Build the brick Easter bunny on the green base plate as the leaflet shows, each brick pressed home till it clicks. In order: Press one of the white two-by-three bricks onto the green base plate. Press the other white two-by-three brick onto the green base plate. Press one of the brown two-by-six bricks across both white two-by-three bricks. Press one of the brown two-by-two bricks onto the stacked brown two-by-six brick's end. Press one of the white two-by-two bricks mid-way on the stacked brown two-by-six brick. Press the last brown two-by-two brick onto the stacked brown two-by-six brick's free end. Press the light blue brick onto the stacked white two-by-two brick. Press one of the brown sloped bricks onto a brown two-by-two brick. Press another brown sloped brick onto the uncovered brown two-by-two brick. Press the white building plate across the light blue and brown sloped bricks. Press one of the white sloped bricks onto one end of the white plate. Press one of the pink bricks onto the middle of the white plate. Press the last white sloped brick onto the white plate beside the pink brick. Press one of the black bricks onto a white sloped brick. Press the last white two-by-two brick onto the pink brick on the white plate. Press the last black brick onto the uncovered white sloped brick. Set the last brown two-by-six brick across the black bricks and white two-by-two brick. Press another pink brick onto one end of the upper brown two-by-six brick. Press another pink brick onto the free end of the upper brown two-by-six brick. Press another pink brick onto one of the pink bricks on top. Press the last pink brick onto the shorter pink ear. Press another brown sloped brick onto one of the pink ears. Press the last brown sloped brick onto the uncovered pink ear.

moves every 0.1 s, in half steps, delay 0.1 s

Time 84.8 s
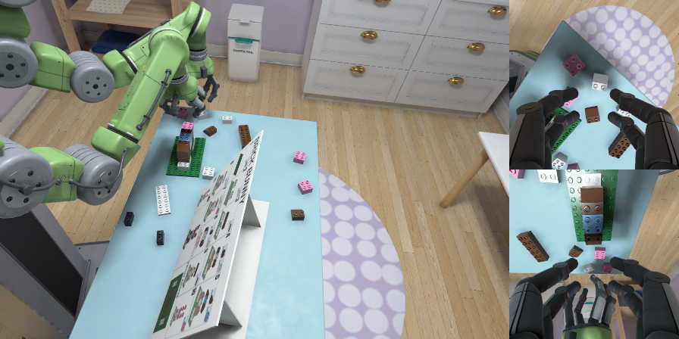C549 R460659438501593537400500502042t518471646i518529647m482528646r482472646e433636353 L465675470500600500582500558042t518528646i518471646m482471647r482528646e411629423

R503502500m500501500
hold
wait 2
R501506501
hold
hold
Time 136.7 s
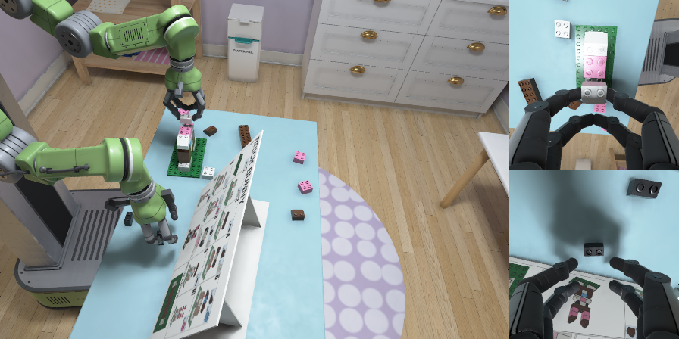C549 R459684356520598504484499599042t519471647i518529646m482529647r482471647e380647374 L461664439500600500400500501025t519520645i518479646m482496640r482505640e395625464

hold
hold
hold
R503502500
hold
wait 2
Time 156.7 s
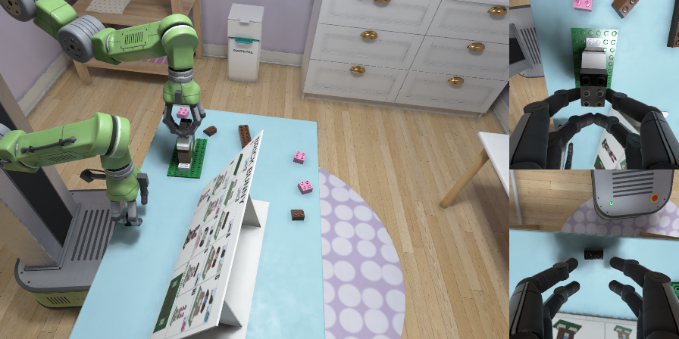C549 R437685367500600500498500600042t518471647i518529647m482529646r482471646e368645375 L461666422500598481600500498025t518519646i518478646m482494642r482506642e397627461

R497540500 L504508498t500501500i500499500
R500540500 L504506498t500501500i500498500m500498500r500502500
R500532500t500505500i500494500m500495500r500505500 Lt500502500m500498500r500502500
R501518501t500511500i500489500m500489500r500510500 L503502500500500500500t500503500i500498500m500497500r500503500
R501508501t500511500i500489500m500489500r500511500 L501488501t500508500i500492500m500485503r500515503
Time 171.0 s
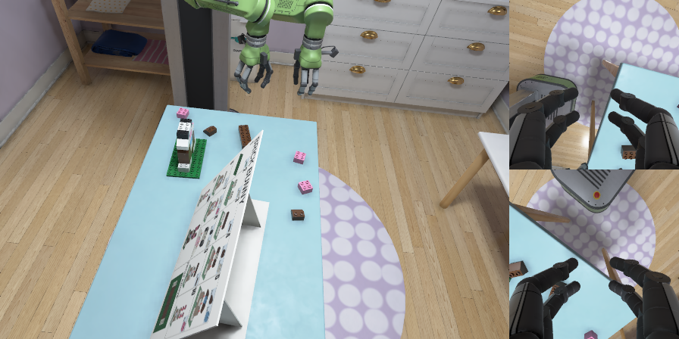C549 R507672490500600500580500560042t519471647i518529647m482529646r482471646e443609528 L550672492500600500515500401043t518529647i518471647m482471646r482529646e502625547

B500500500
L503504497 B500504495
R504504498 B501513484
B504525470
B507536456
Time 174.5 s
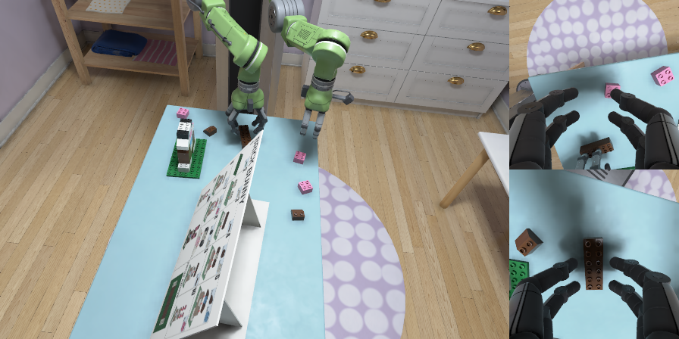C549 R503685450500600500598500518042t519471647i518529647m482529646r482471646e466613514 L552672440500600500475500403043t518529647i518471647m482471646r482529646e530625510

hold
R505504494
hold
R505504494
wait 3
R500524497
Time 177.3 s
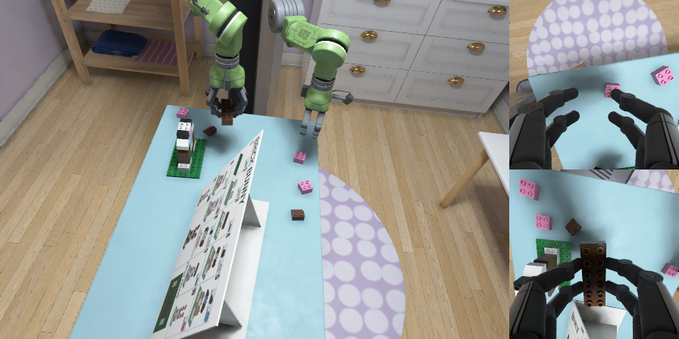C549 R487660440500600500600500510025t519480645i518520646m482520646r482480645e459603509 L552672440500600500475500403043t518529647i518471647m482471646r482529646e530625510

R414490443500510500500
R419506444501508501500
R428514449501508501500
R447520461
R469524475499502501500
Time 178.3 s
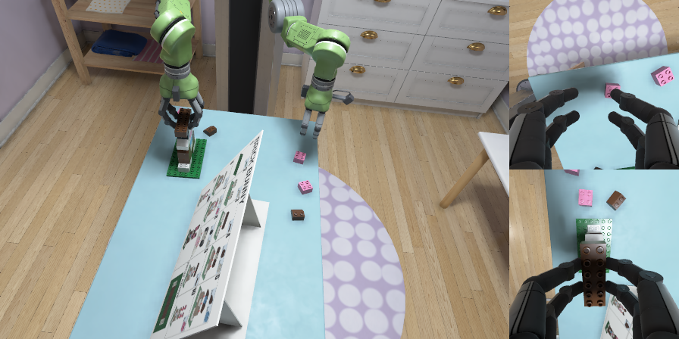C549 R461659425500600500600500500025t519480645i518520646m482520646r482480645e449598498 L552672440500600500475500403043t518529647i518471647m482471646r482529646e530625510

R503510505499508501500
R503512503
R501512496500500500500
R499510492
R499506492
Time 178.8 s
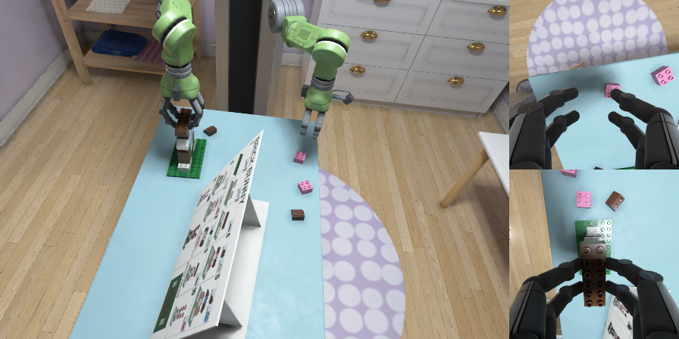C549 R461661426499600500600501498025t519480645i518520645m482520645r482480645e449600500 L552672440500600500475500403043t518529647i518471647m482471646r482529646e530625510

R502506491
R505506491
R504506496
R503508497
R501522496
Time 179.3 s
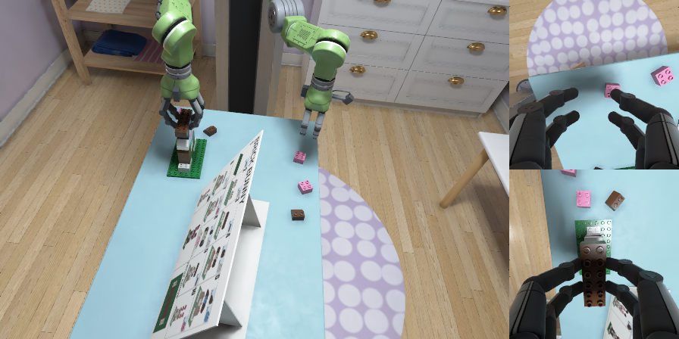C549 R461661426500600500600500498025t519480645i518520645m482520645r482480645e449600499 L552672440500600500475500403043t518529647i518471647m482471646r482529646e530625510

R500534494
R500536494
hold
hold
R501520496t500524489i500465482m500465482r500535482 L496514483500476500500
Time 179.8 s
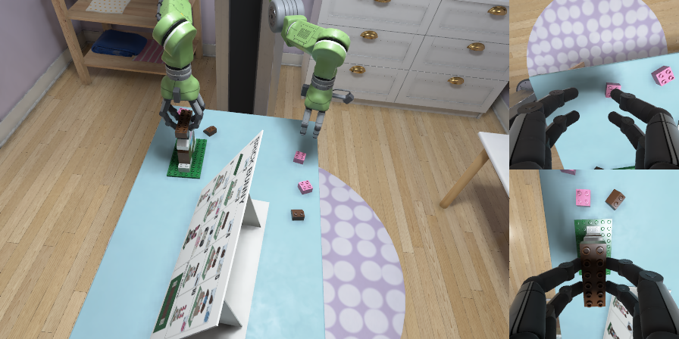C549 R461662426500600499600500498025t519480645i518520645m482520645r482480645e449601499 L552672441500600500475500403043t518529647i518471647m482471646r482529646e530625510

R502510494t500508497i500487496m500487496r500513496 L492522476500452500500
R502508494t500499500i500500501m500500501r500500501e495504517 L490524472500440500500
R502508494500500500500t500499500i500501500m500501500r500499500e495502517 L492520476500438500500
R501506496t500499500i500501500m500501500r500499500 L492518479500438500500e497508500
R501502496t500499500i500502500m500502500r500499500 L492518482500438500500
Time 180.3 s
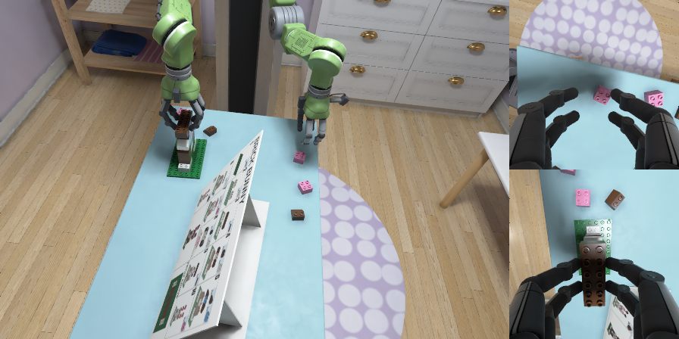C549 R461662426500600499600500497029t519477645i518522646m482522646r482477646e449600499 L550676436500600500519500402043t518529647i518471647m482471646r482529646e530629507

R500484497500498500500t500497500i500503500m500503500r500497500 L492520482500438500500
R501462501500492500500t500497500i500503500m500503500 L493520481500438500500
R501442520500474500500t500498500 L493518481500438500500
R501436541501456501500t500499500i500503500m500503500r500498500 L493518481499438501500
R501442559503444500500t500498500i500503500m500503500r500498500 L490520481499438501500
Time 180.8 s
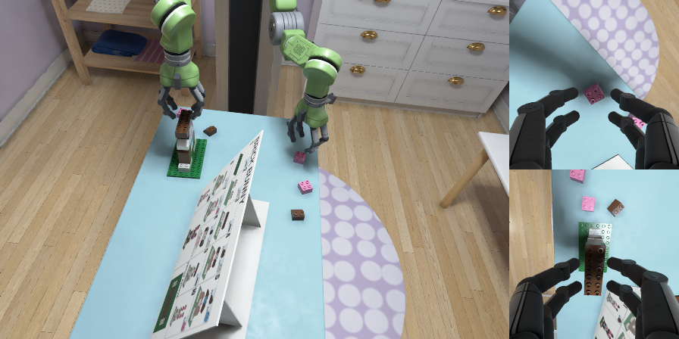C549 R461652430500600499599500510036t519474646i518525646m482526646r482474646e448598502 L547679432501600500569500427043t518529647i518471647m482471646r482529646e531632503

R501456568503438500500t500498501 L492522479500438500500
R500484569501436501500r500498501 L492524479500442500500
R500512567503434503500t500499501 L492526479500452500500
R501538559504434501500i500501500e489536570 L496520486500472500500e496504507
R500556548503436500500e489552560 Le497498513
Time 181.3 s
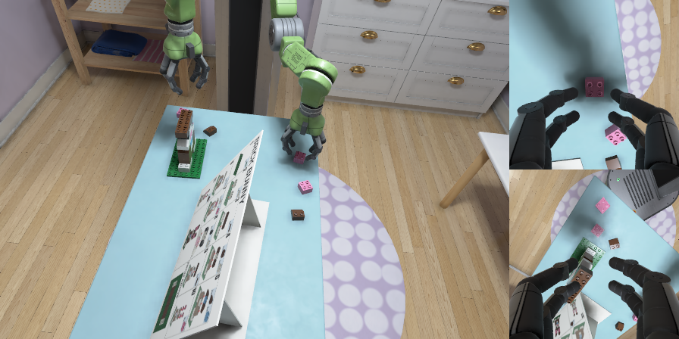C549 R461647449500600499575501566041t519471647i518528646m482528646r482471647e446600521 L545684427500600500595500470043t518529647i518471647m482471646r482529646e531635499

R501572535503436500500m500501501
R501578523501436501500 L500504497500500500500
R502588510501436501500
R502594504501438501500
R501598499500448500500
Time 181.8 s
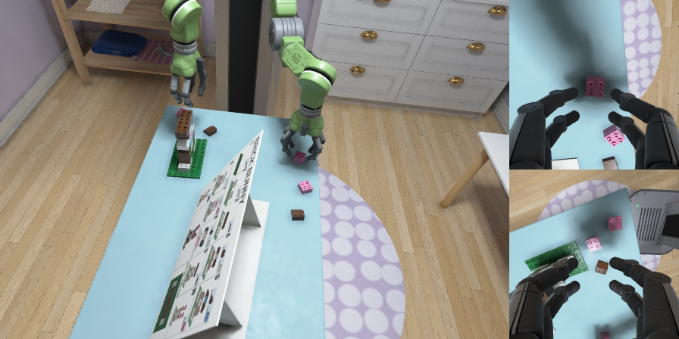C549 R461665456500600500531500595042t519471647i518529646m482529647r482471647e445608528 L545684427500600500595500470043t518529647i518471647m482471646r482529646e531635499

R500596497500460500500
R501580496500478500500
R501558496
R501532496
hold
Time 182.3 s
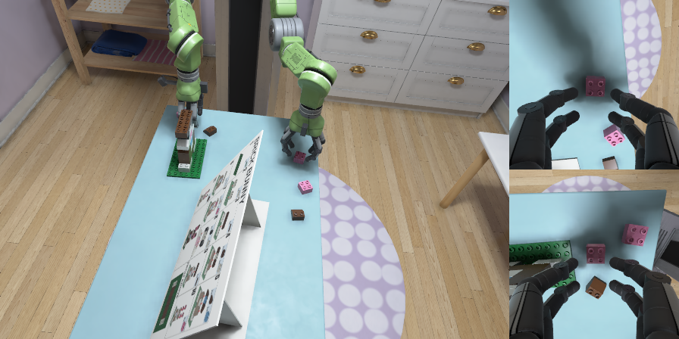C549 R461684456500600501507499600042t519471647i518529646m482529647r482471647e445616528 L545684427500600500595500470043t518529647i518471647m482471646r482529646e531635499

R501506496
hold
hold
hold
L504506496
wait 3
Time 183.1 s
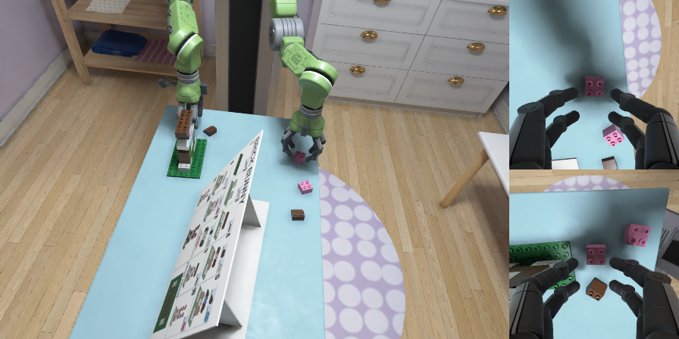C549 R461684456500600500508500600042t519471647i518529646m482529647r482471647e445617528 L545684427500600500595500470043t518529647i518471647m482471646r482529646e531635499

R501524501500502500500
R503540503
R501546501500502500500
R503538497t500503500i500498501m500496500r500503500
R500526497t500508500i500493501m500491500r500509500
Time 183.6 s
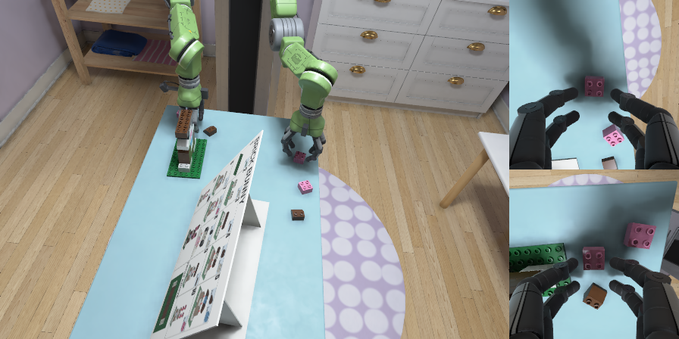C549 R461690457500600500509500600042t519471647i518529646m482529647r482471647e445619529 L545684427500600500595500470043t518529647i518471647m482471646r482529646e531635499

R501514496t500511500i500489501m500488500r500512500
Rt500505499i500493498m500493498r500507498
Rt500515494i500477491m500478491r500522491
Rt500527487i500462479m500464480r500535480
R501502496t500535481i500454471m500459473r500540473
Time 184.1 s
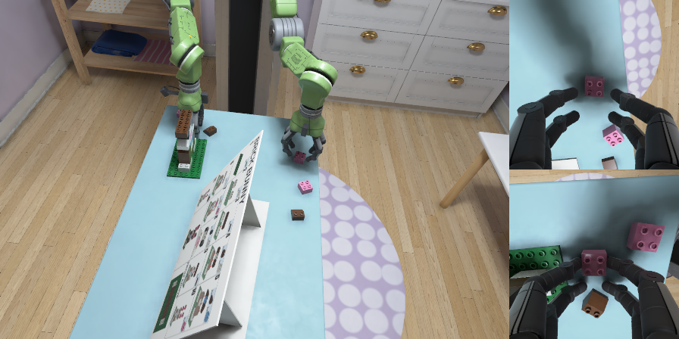C549 R461693457500600500509500600027t519479646i518522646m482516645r482484645e445620529 L545684427500600500595500470043t518529647i518471647m482471646r482529646e531635499

R501484496m500471480r500528481
R501462496500502500500t500534481i500453471m500471480r500529481
R501438496500516500500m500471481
R501422496501534501500t500533482i500453472m500472481
R501418493501550501500
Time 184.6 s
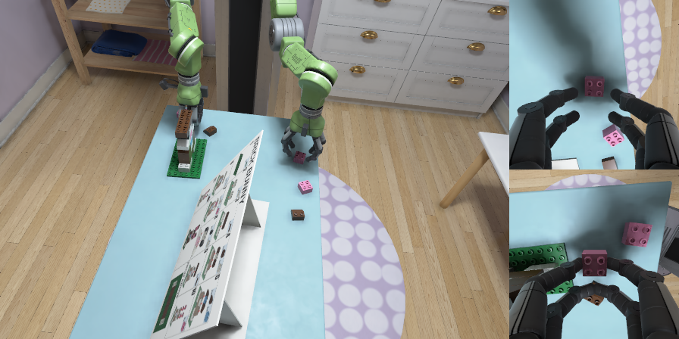C549 R461685457500600499514501599025t519481646i518521646m482505640r482495640e445618529 L545684427500600500595500470043t518529647i518471647m482471646r482529646e531635499

R501422493503558500500t499532483i500455473m500472481r500527482
R501428487501562499500i500455474m500473482r500526483
R502434483501564501500t500531484i500456475m500474483
R501440474501564501500
R502444467501562501500r500525484
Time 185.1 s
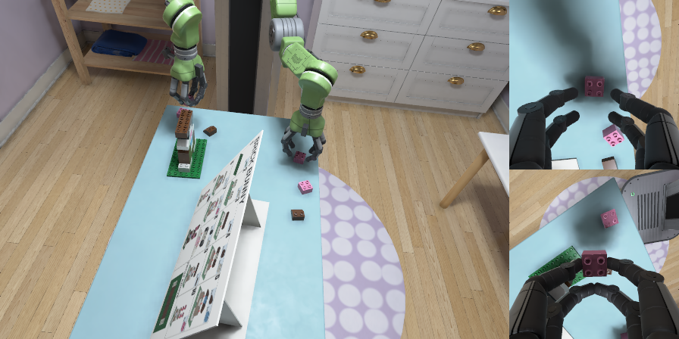C549 R461664455500600500561500579025t518481646i518521646m482505641r482495640e445612527 L545684427500600500595500470043t518529647i518471647m482471646r482529646e531635499

R502452456501562499500i500457476
R502460446501562499500t500530485m500475484
R502472435501562501500
R503482425501560501500
R501492418500558500500e504474445 Le497498513
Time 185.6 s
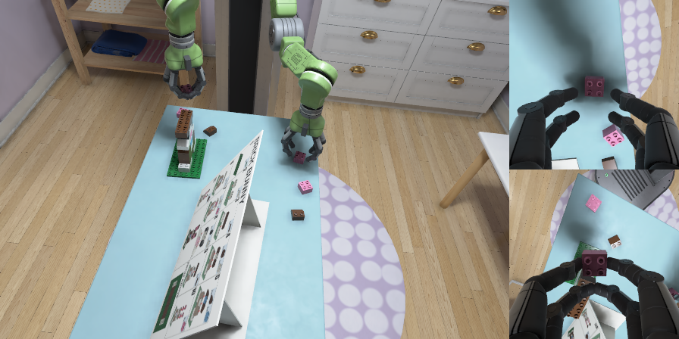C549 R461651444500600501594500534025t519481646i518521646m482505641r482495641e447605515 L545684427500600500595500470043t518529647i518471647m482471646r482529646e531635499

R501506421497550500500
R501524445497532500500
R501536472
R502530489
hold
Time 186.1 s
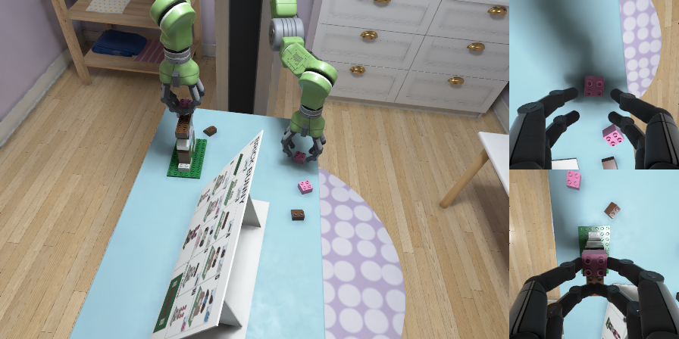C549 R461653429500600501600500498025t519481646i518521646m482505641r482495641e448601501 L545685427500600500595500470043t518529647i518471647m482471646r482529646e531635499

hold
hold
R501508496499498501500
R501510496500496503500
R501512496500498503500
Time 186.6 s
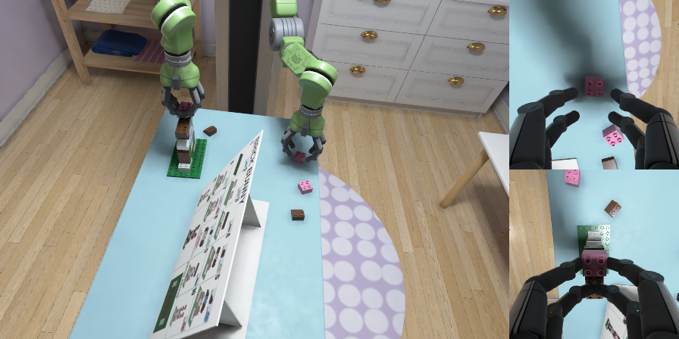C549 R461655429500600500600500499025t519481646i518521646m482505641r482495641e448603502 L545684427500600500595500470043t518529647i518471647m482471646r482529646e531635499

R502510494
R501508496
R500506497
R500506494
R501506490
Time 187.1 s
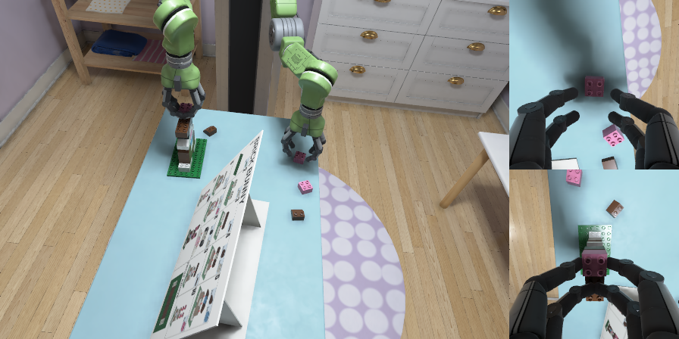C549 R461656430499600499600501500025t519481646i518521646m482505641r482495641e449603502 L545684427500600500595500470043t518529647i518471647m482471646r482529646e531635499

R502506491
R505508494
R504516496t499530485i501458477r500524485
R501526496
R501526496
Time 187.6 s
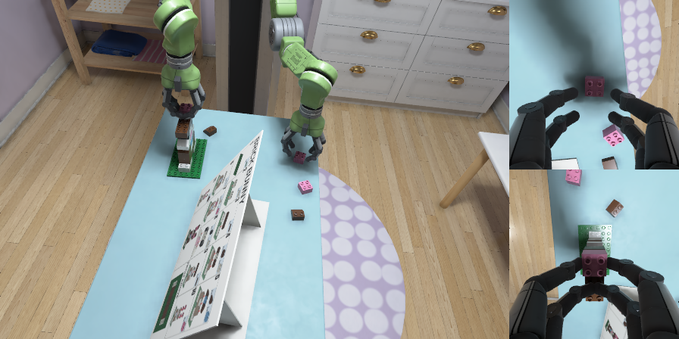C549 R461656429498600499600502500025t519481646i518521646m482505641r482495641e449603502 L545684427500600500595500470043t518529647i518471647m482471646r482529646e531635499

hold
Ri501457476r500525484
R501520496
Rt500524489i501466484m500480488r500520488 L500508494
R501514496t500508498i500487497m500493497r500507497 L501524493
R501510496501500499500t500499500i500500501m500501500r500499500 L501540493500502500500
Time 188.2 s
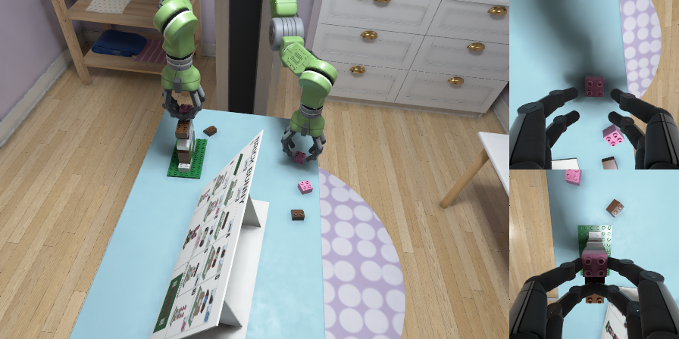C549 R461657429499600500600501500025t518481645i518522646m482505641r482495641e449604502 L545684427500600500595500470043t518529647i518471647m482471646r482529646e531635499

R501508496t500499500i500501500r500499500 L501546493
R501508496t500499500i500501500m500501500r500499500 L500540494t500497500i500503500m500502500r500498500
R502504494t500498500i500501500m500501500r500498500 L501526496t500492500i500509500m500508500r500492500
R502498494t500494500i500505500m500508501r500492501 L501514499t500488500i500512500m500512500r500488500
R502480494t500490500i500508499m500516503r500484503 Lt500492498i500513497m500513497r500487497
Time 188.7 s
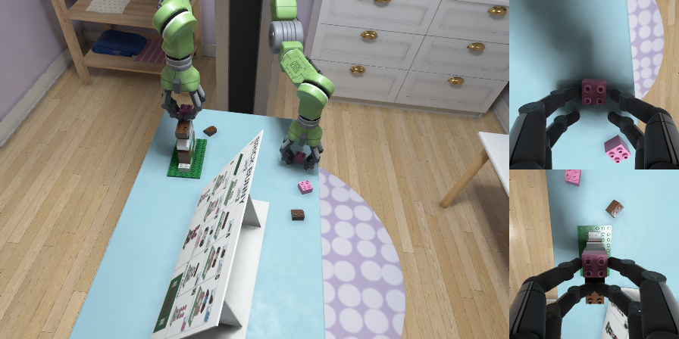C549 R461657429499600500600501500031t518477646i518525647m482508642r482492641e449603502 L545693426500600500595500469033t518524647i518475647m482475646r482525646e531637499

R501462496500498500500t500493500i500506500m500518504r500483504 Lt500480492i500529487m500529488r500471488
R499444504500480500500t500498500i500502500m500514503r500486503 Lt500469483i500544473m500540475r500460475
R497440516501460501500i500499500m500508502r500492502 L500502497t500467481i500545471m500535476r500465476
R492456533501446501500i500498500m500504501r500495501 L496484496t500465481i500547470m500529480r500471480
R490482547501438501500m500503501 L488466495m500529481r500471481
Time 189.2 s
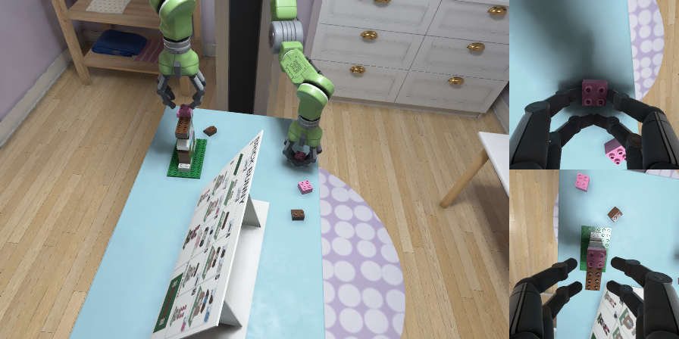C549 R460645431499600499599501514044t518471646i518530646m482526646r482474645e448598504 L545693426500600500595500469025t518520645i518479646m482495640r482505640e531637500

R487506550501434501500 L461454490501498501500
R489518546503434500500e484504563 L433452486501494501500
R490526542503434500500e485502562 L414454482500492500500e477486499
R491530540503434500500 L405458480500490500500
R492536539503434500500 L402462480501490501500
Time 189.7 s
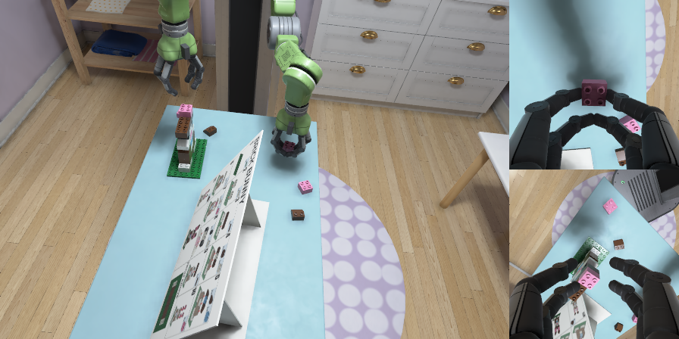C549 R457646446500600499571501570042t518471646i518529646m482529647r482471646e445600519 L530680424501600500596499474024t518520645i518479646m482495641r482505640e527633497

R493532532500436500500e488524553 L404458479501490501500
R492534530500436500500e489532549 L404460482501490501500
R492534530501436501500t500500501e489534546 L402460480500488503500
R493536529501436501500e490530545 L400460481499488501500e465466479
R495538527503434500500e490530545 L400460481500488500500e459458477
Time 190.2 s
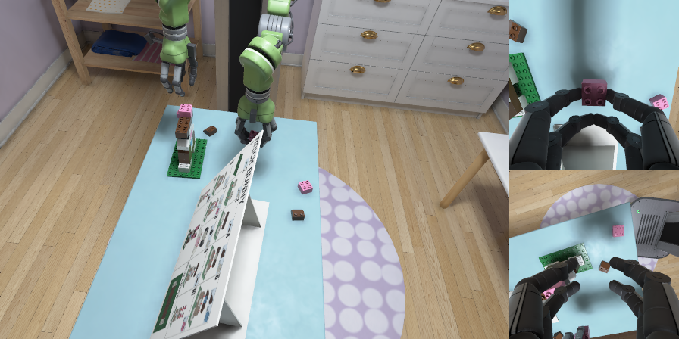C549 R455653455500600499526501597042t518471646i518529646m482529647r482471646e443606527 L507669420500600500598500482024t518520645i518479646m482495641r482505640e520630491

R496538526501434499500e488526543 L402458480500490500500e459452474
R496542526500436500500 L404462482501490501500
R494542524500436500500e491524546 L402460480500490503500
R494542524501434501500e490522545 L402460480500490503500
R493544526501434501500 L408462480500492503500
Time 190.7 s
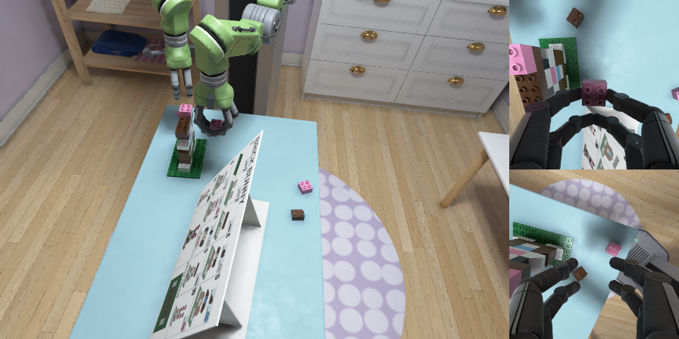C549 R453662463501600499467501594042t518471647i518529646m482529647r482471646e442613535 L481657416501600500600499492024t518520645i518479646m482495641r482505640e509619481

R494544524500436500500 L417466482499492501500
R495548527500436500500 L437484487
R495550527500436500500 L460498488
R495554530501436501500 L483506493
R493554532501438501500
